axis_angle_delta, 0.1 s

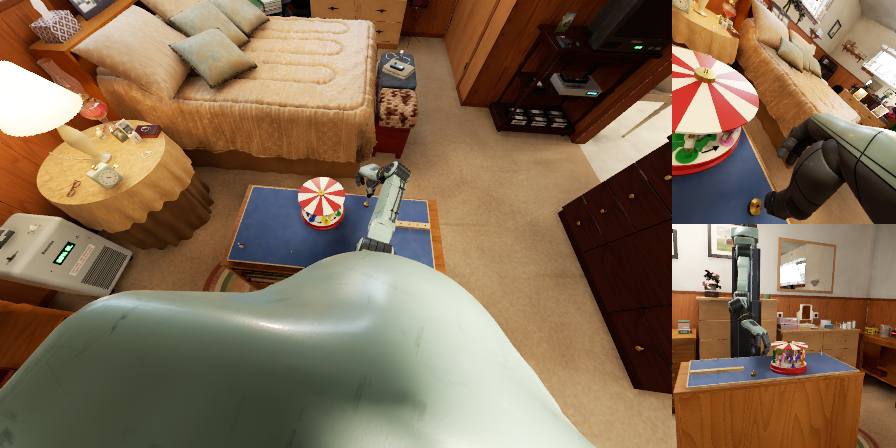R 716 132 900, 3 5 -100, 66 75 6, 52, tips 20 16 149, 31 88 150, 9 87 150, -13 49 79. Base. Head 21 62. Camera 69 23 1726, 45 17 -88, 37 -93 0

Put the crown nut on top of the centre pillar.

position: 0.2 -2.0 -3.5; rotation: -0.05 -0.25 -0.97 2.2; gripper: 4.3; thumb: 0.0 0.6 0.0; index: 0.0 -0.3 0.0; middle: -0.1 -0.1 0.0; ring: 0.0 0.0 -0.1
base: 0.0 0.0 0.0
head: -0.1 0.0
